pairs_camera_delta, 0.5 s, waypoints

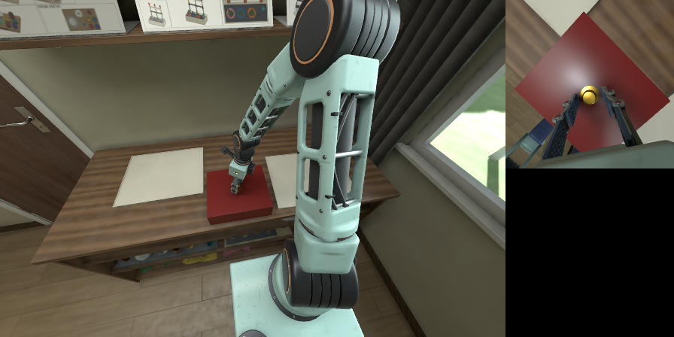R -69 70 750, -17 58 80, 34 -72 60, 52. Base. Camera 734, 0 -64 -77

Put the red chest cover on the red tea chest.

position x=+0 y=-44 z=-52 grip=+19 | base forward=+0 left=+0 turn_left=+0.0
